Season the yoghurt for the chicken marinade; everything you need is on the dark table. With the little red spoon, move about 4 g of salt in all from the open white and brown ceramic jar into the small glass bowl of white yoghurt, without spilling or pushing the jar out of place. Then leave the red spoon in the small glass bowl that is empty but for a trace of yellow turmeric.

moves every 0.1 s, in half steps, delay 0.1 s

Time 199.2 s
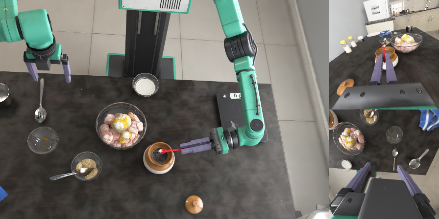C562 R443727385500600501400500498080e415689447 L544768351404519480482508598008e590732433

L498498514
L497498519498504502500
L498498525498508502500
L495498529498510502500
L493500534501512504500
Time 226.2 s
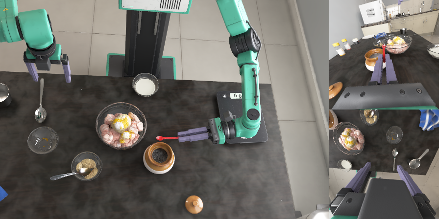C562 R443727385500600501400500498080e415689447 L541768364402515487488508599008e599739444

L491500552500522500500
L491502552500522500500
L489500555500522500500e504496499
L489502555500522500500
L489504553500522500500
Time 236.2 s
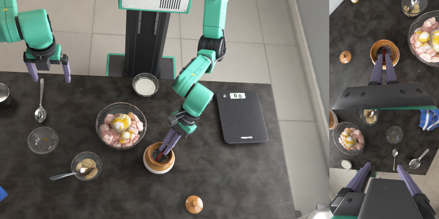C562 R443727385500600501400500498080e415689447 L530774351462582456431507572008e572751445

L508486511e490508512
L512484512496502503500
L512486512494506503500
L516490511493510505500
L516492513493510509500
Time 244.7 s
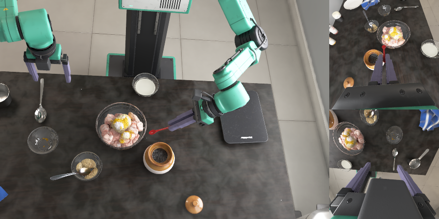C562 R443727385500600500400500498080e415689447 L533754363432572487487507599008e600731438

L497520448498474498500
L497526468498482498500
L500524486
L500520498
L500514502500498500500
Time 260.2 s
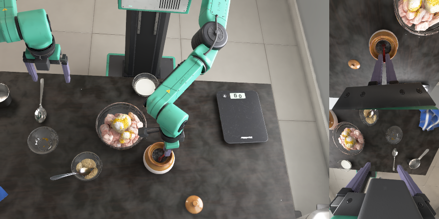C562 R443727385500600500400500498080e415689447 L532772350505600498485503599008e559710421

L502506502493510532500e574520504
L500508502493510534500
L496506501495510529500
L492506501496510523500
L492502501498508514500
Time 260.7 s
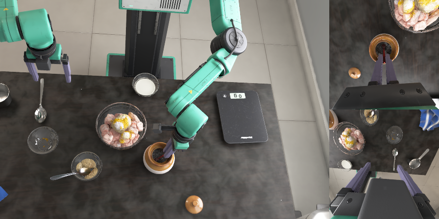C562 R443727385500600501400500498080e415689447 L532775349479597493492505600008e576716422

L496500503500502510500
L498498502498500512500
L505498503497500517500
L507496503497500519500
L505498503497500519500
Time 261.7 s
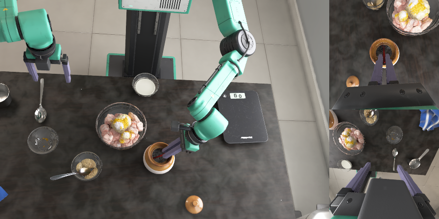C562 R443727385500600501400500498080e415689447 L531775349450586490493507600008e585722426

L505494503497500517500
L509490505
L511486504501500504500
L511486504500500502500
L513488504500498502500
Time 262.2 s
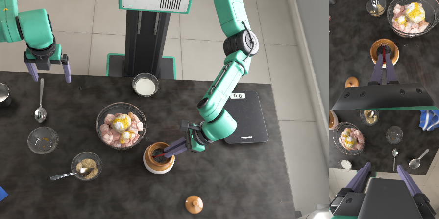C562 R443727385500600501400500498080e415689447 L532773349441580489492508599008e589724428

L513490506499498504500
L515490506499498506500
L517492505500498510500
L517494507498496512500e520502513
L517496507496496515500
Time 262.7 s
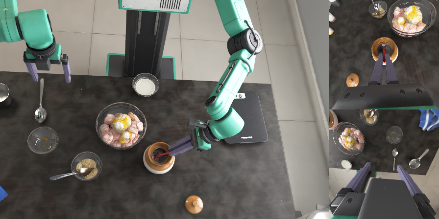C562 R443727385500600501400500498080e415689447 L536771350437577488490508599008e592724430

L517494507497496517500
L518494509496496525500
L519492507493494534500
L517490507492494536500
L512486508492494538500
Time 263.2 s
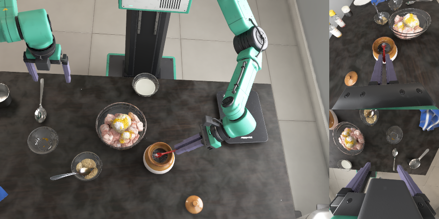C562 R443727385500600501400500498080e415689447 L541770351424562482484509598008e599728436

L510488509492494538500
L509492507492496536500
L507498505490498536500
L503502506490498536500
L501500506494498523500
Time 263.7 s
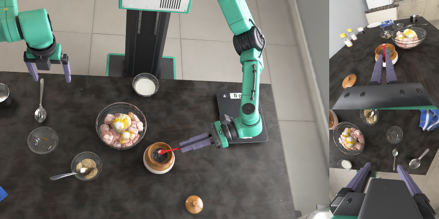C562 R443726385500600500400500498080e415689447 L544768352409531475476510597008e600735441

L501500504
hold
hold
hold
hold
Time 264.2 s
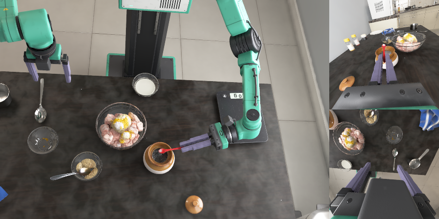C562 R443727385500600500400500498080e415689447 L544768353406521473475510596008e598737441

hold
hold
hold
hold
L499498506500502500500
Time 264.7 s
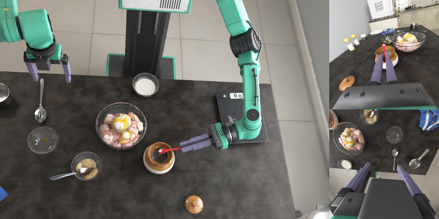C562 R443727385500600501400500498080e415689447 L544768353406521473475510596008e598736441

L498498512500504502500
L499498516500506502500
L498498523498508502500
L496500527499510504500
L495500533499512504500
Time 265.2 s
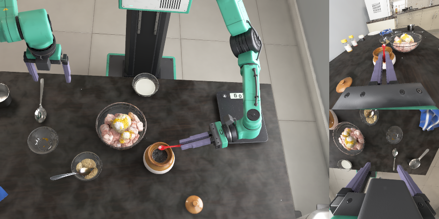C562 R443727385500600501400500498080e415689447 L543768356405520477478509597008e598737442

L492500538499516504500
L493500542500518502500
L492498548500520502500
L491498552500520502500
L489498555500522500500
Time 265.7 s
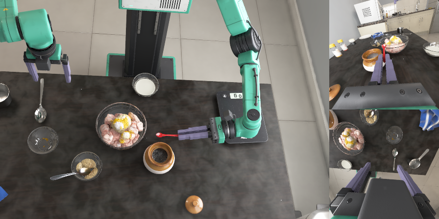C562 R443727385500600501400500498080e415689447 L542769366402517491492509599008e598738443

L491500554500522500500
L491502552500522500500e507498503
L489502553500522500500e506498501
L489504553500522500500
L487506553500522500500
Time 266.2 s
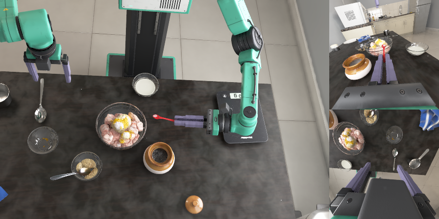C562 R443727385500600501400500498080e415689447 L539769379402518510512509599008e601738445

L487510553500520498500
L487510553499520496500
L487512553497522496500
L487514553497522496500
L486514551499520496500
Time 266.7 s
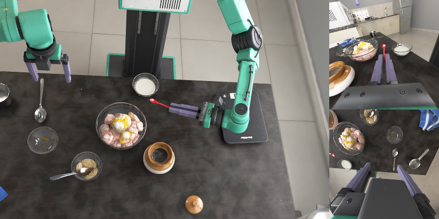C562 R443727385500600501400500498080e415689447 L535772393406520528531510595008e601740447

L486512551497518492500
L487512553494516487500
L489510553493514483500
L491504544488510476500
L495500533485504470500
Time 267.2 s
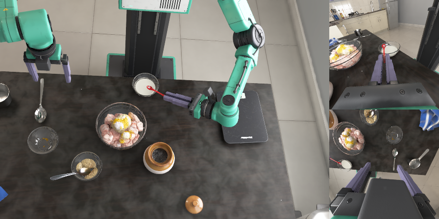C562 R443727385500600501400500498080e415689447 L532776407414530542546509588008e604741451

L497494521483500470500
L498492511483500470500
L497490505483500468500
L496490503483500468500
L495488505483500468500
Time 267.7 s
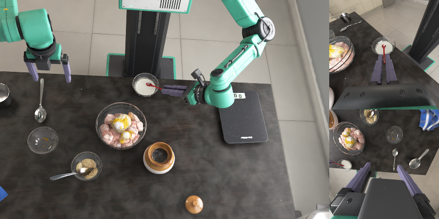C562 R443727385500600501400500498080e415689447 L530775412428559536551509586008e611735455

L495486505483500468500
L493486507483500468500
L491484508483500468500
L491484508483500468500
L489484508483500468500
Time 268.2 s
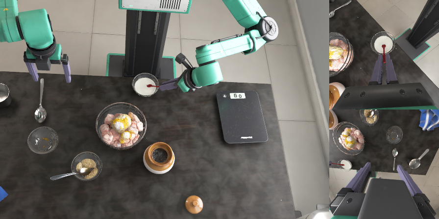C562 R443727385500600501400500498080e415689447 L529772413450583524553508584008e611732451

L487482508483500468500
L488482510483500468500
L486486511485500468500
L486486511485500468500e456488453
L487488508485500474500e463484460
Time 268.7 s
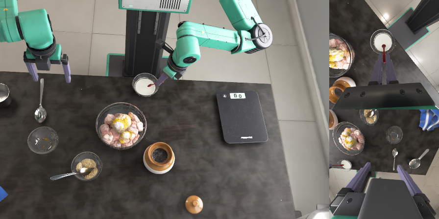C562 R443727385500600501400500498080e415689447 L525768415477597509555505583008e603731441

L491492506489500482500e473484470
L497496505
hold
hold
hold
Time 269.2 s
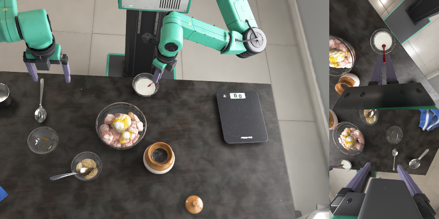C562 R443727385500600501400500498080e415689447 L523766416491600501555504583008e597728435

L499478504e500480490
L500456498500500502500e505458483
L507446470503496508500e520444486
L517444442507492515500e521452494
L524448423507484517500e516468499
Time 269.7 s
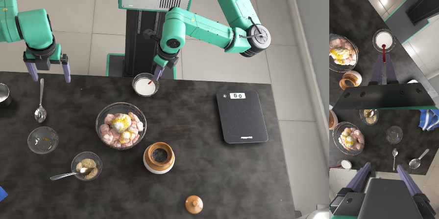C562 R443727385500600500400500498080e415689447 L524757412487599503554505584008e600718432

L527458416506476513500
L526470414504470510500
L526478414501468506500
L524488413499468504500
L524496411498466502500
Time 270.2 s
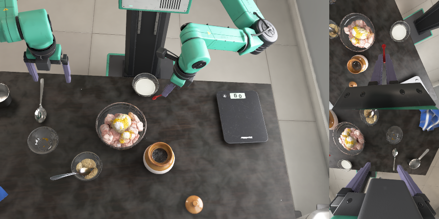C562 R443727385500600500400500498080e415689447 L529749391476597504534504594008e600714431

L522500411498466502500
L520502412496466501500
L520500412496466499500
L518502416498466498500
L516510428498472498500
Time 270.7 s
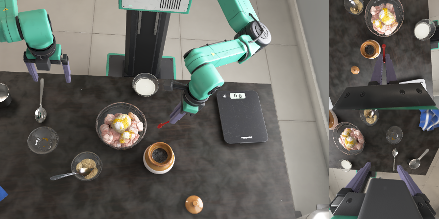C562 R443727385500600500400500498080e415689447 L534748366475597497504504600008e593712426

L513520443496478499500
L509522460496484499500
L506520475498488498500
L504512487
hold
